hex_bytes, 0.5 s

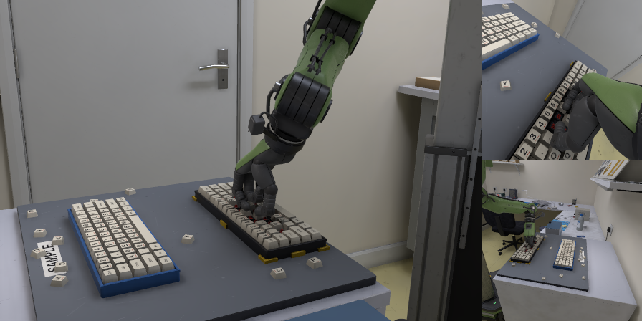R 24 329 811, -1 99 -17, -52 14 84, 13, tips 17 27 107, 18 65 106, 6 43 74, -10 41 66. Base. Camera 364, 0 28 96, 100 -1 0

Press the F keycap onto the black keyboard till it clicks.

8427DA809800800800D4D8008008007F1822813800800800800800800800800800
